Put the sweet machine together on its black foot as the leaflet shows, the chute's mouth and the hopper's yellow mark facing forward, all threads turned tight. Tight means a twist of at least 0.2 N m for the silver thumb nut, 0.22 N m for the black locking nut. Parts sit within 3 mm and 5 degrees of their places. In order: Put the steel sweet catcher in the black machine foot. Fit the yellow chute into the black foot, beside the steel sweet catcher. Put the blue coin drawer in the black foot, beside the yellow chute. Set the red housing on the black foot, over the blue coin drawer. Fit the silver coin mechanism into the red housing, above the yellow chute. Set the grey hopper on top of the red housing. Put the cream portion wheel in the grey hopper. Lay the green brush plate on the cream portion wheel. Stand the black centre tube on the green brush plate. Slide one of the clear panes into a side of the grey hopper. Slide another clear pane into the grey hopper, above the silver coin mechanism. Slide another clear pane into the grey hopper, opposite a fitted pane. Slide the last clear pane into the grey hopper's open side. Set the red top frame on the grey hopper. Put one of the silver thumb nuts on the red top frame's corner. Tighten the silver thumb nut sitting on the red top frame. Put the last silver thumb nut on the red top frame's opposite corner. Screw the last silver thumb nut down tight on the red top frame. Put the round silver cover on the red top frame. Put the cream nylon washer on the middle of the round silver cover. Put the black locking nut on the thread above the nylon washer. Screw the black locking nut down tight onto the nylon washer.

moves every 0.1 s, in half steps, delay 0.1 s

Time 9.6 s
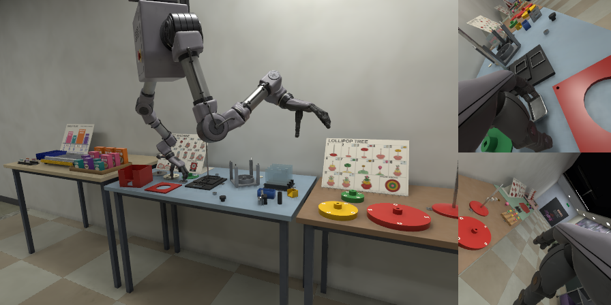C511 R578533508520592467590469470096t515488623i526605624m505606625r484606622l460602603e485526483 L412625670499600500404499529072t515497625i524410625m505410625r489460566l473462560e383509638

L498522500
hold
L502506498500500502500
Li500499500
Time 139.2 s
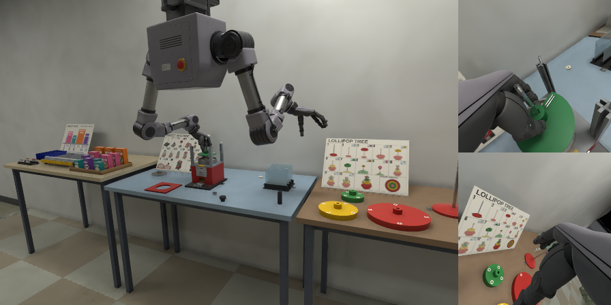C511 R601543587534592481593469518096t515488623i526605624m505606625r484606622l460602603e533536519 L460584667517597484437498422011t515473624i522437625m505455563r488457555l472460551e394535588

L500534500
L500512500
hold
hold
Lt503485496i499514495
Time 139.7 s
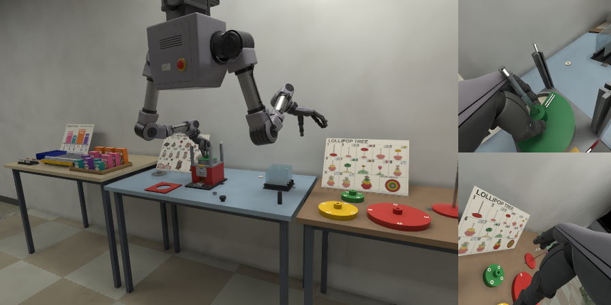C511 R601543587534592481593470518096t515488623i526605624m505606625r484606622l460602603e533536519 L460587667517597484437498422014t515475624i522435625m505455563r488457555l472460551e395535587

Lt501495499i499505499
Lt500501500i500499500
hold
Lt500501500i500499500
hold
Lt500503500i500498500
Lt500506500i500493500m500501503r500501503l500501502
Lt500505500m500500506r500503506l500502505
Lt500502500m500500506r500502507l501502506
